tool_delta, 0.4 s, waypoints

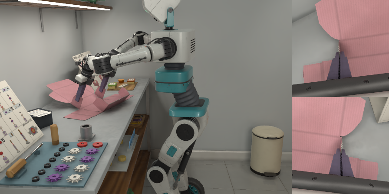R -306 446 1911, -40 90 18, 43 1 90, 2. L -413 446 1690, -40 90 18, 43 1 90, 2. Base. Camera 512, -1 25 97, 100 3 0

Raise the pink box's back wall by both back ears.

R511542506505530491498 L490542497505529491498 B500500500
